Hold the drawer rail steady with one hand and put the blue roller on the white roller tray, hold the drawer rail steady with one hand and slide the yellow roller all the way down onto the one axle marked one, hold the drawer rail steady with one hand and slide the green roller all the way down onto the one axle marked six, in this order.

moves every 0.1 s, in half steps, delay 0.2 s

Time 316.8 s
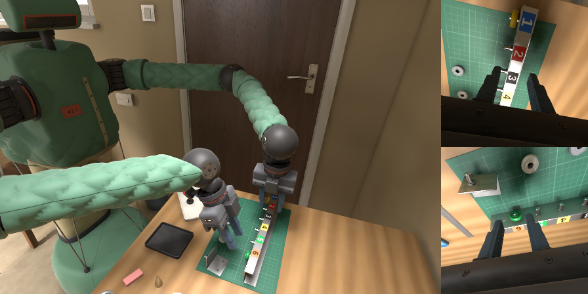C530 R510625356540591484538500593035e376556309 L538624387500600500593500462042e511561512

R487478507 L513464538
R491480505 L510472528
R495488504 L505486515
hold
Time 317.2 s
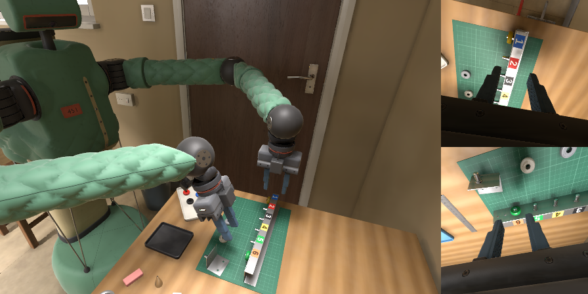C530 R507620357539591484538500592035e374554309 L541616395500600500593500462042e511557519

L499496503
hold
hold
hold
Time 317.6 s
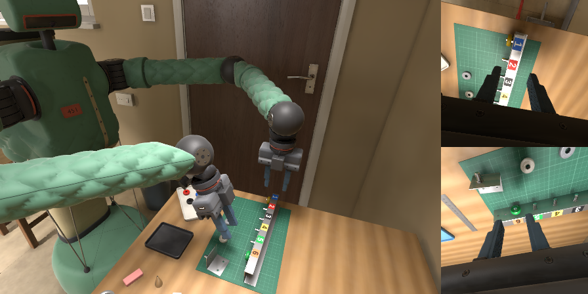C530 R507619357539591484538500593035e374554309 L541615395500600500593500463042e512557519

L499498504
R499496503
hold
hold
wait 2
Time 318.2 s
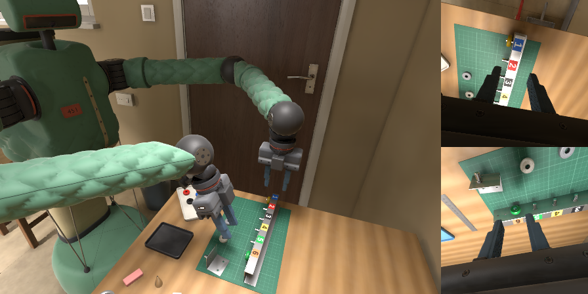C530 R507619357539591484538500593035e374554309 L541616395500600500593500462042e512557519

hold
hold
hold
hold
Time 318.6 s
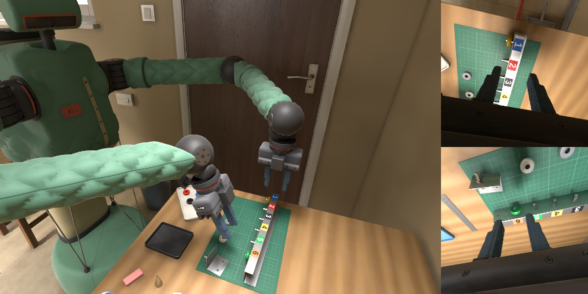C530 R507619357539591484538500593035e374554309 L541616395500600500593500462042e512557519

hold
hold
hold
hold
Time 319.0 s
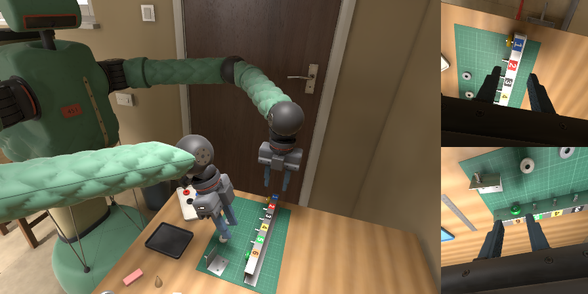C530 R507619357539591484538500593035e374554309 L541616395500600500593500462042e512557519

done
